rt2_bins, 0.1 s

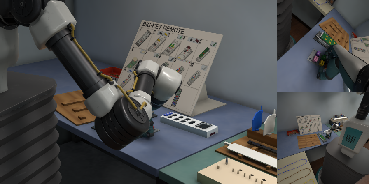R 356 -281 -2, 0 0 -100, 39 92 0, 27, tips 17 18 107, 16 77 108, 6 44 68, -10 40 60, -21 40 54. Base. Camera -838 -847 582, 86 41 -32, 43 -90 -1

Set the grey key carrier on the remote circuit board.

0 128 128 129 128 128 128 222 128 128 128 128 128 128 128 128 127 128 128 127 128 128 127 128 128 128
